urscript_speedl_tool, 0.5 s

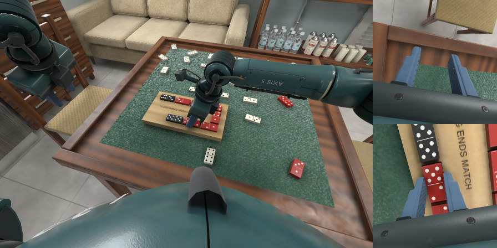R 17 408 355, -28 95 9, 29 -1 96, 26. L -310 276 328, -29 91 29, 31 -20 93, 41. Base. Head 5 50. Camera 441, 0 77 64, 100 0 0

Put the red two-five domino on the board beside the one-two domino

speedl(in_tool([-0.001, 0.000, 0.000, 0.00, 0.01, 0.00]), a=5) # right
rq_move(160) # right
speedl(in_tool([0.000, 0.000, 0.000, 0.00, 0.00, 0.00]), a=5) # left
rq_move(161) # left
set_base([0.000, 0.000, 0.000])
set_head([0.00, 0.00])
